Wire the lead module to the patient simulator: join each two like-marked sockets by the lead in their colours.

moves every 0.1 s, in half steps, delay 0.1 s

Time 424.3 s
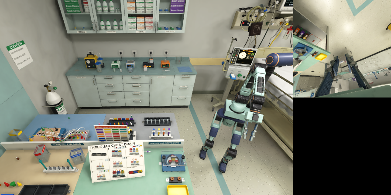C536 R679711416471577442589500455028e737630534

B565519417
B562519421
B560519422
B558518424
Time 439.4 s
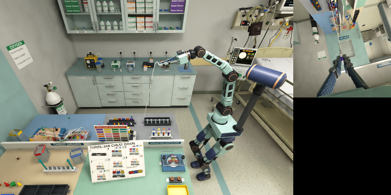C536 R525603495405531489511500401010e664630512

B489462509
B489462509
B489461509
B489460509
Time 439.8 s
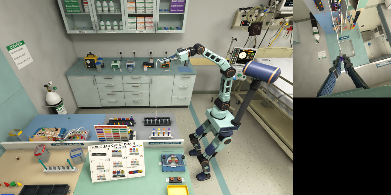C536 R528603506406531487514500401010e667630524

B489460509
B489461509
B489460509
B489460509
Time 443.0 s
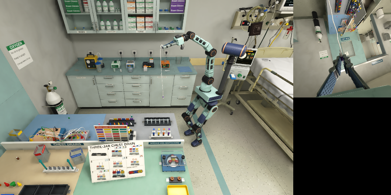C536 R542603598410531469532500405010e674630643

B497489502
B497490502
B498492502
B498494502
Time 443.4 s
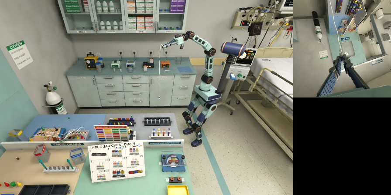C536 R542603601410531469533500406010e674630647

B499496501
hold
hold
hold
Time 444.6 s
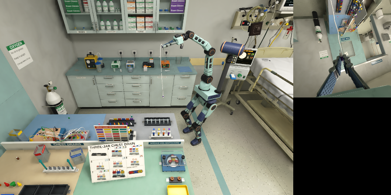C536 R541603603410531469533500406010e673630649

B510492501
B512491501
B515489502
B518487503
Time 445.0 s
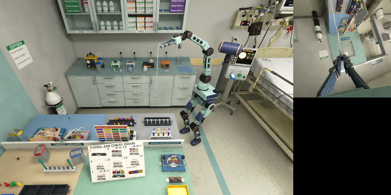C536 R537603604410531468533500406010e669630650

B521485503
B523484503
B525482503
B527480503
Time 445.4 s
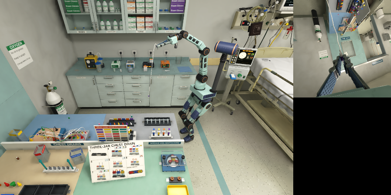C536 R526603606411531468534500406010e658630653

B529479504
B532477504
B535475504
B537474505
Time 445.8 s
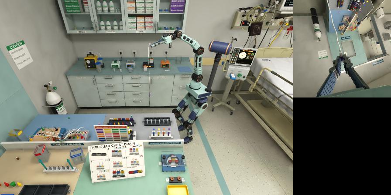C536 R510603608411531466535500406010e639630658

B539472505
B540471505
B542470505
B544469506
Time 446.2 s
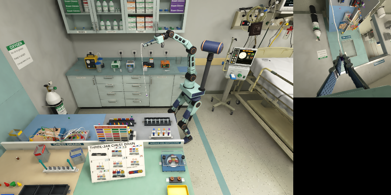C536 R490603612411531465537500407010e618630663

B546467506
B547466506
B549465506
B549465506
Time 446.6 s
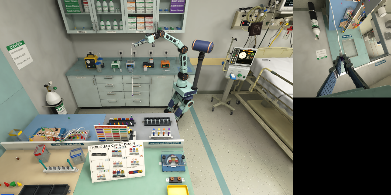C536 R466603615412531463538500408010e593630669

B550464506
B553463507
B554462507
B554461507
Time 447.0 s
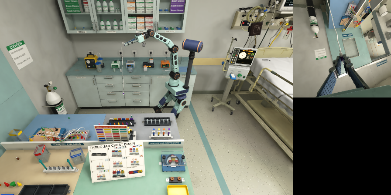C536 R444603618413531462540500408010e573630673

B555460507
B555461507
B556461507
B555460507
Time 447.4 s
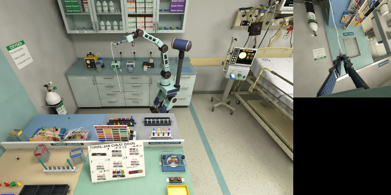C536 R413603621414531460542500409010e537630680

B556459507
B556460507
B556461507
B556461507
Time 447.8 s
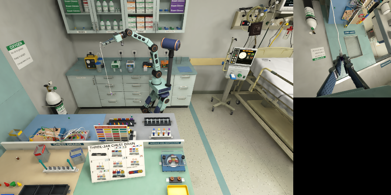C536 R388603623415531458544500410010e514630684

B555460507
B555460507
B554461507
B554462507
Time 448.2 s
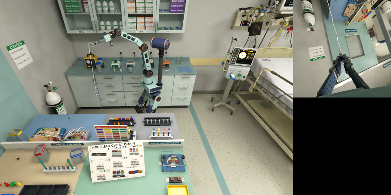C536 R360603625415531456546500411010e485630688

B553463507
B551464506
B549464506
B549465506
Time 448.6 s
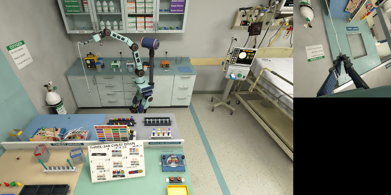C536 R330604626417531454548500412010e450630693

B548466506
B547467506
B545468506
B542469506
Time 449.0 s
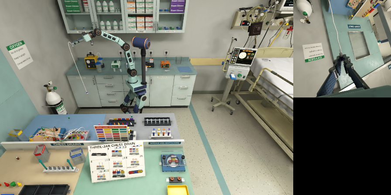C536 R306604626417531453550500413010e425630695

B541470505
B540472505
B538473505
B536474505
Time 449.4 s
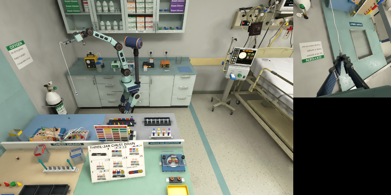C536 R285604626418531451551500414010e404630697

B534476504
B531478504
B529479504
B527480503
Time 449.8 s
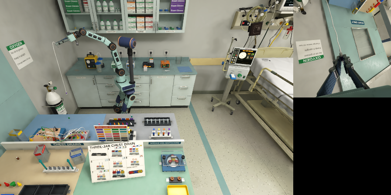C536 R269603625419531450552500415010e386630698

B524483503
B522484503
B519486502
B517488502
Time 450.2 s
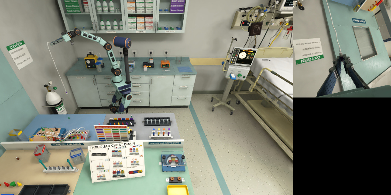C536 R258603625419531450553500415010e377630699

B514490502
B511492502
B509494501
B506496500
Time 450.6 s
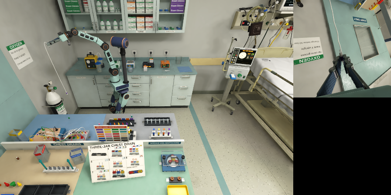C536 R250603625420531449553500415010e368630699

B503497500
hold
hold
hold
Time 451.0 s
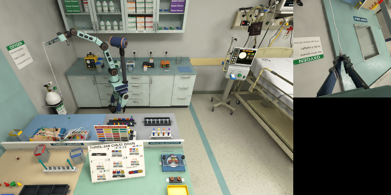C536 R248603625420531449553500415010e367630700

hold
hold
hold
B501499503
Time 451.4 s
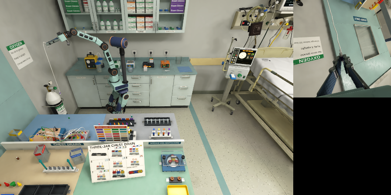C536 R248603625420531449553500415010e367630700

B505496510
B510492520
B515488530
B519486538
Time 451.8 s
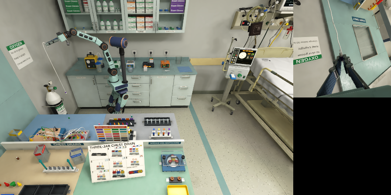C536 R249603620422531446557500418010e363630699

B523483546
B527480554
B531477562
B534476567
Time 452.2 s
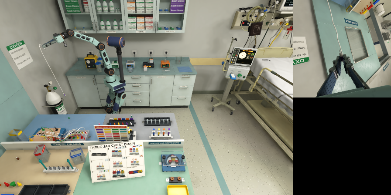C536 R250603604429531437567500426010e355630697

B536475571
B538473576
B539472578
B541471580
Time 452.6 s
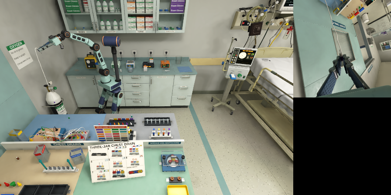C536 R257603577444531423581500441010e340630691

B540472579
B540472579
B539473578
B538474574
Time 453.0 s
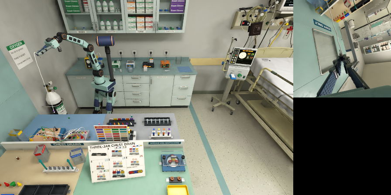C536 R275603546467531411594500466010e322630676

B536475570
B532477563
B529478559
B525481551
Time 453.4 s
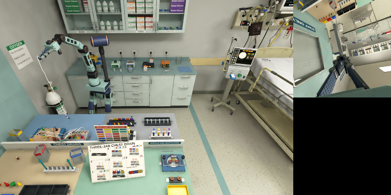C536 R293603527487531406599500486010e312630664

B522484544
B518487536
B512490526
B508493517
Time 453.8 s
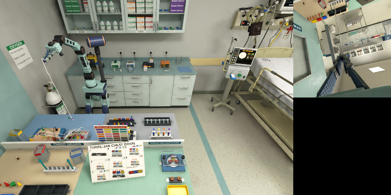C536 R305604518498531405600500498010e309630658

B504497508
hold
hold
hold
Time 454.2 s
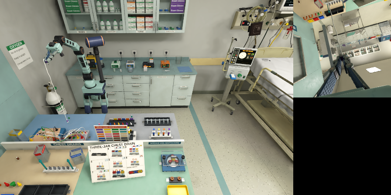C536 R309603516501531405600500501010e308630656

hold
hold
hold
hold
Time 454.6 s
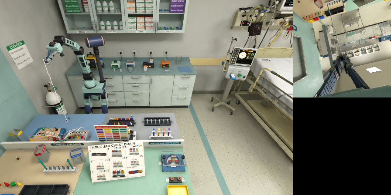C536 R309603516501531405600500501010e308630656

hold
R494502501
R489502502501502498500
R480504506501504498500
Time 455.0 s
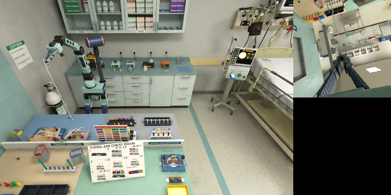C536 R308604516501531405600500501010e308630656

R471508508501506498500
R462510511502506497500
R454510513505508496500
R451512514505508496500
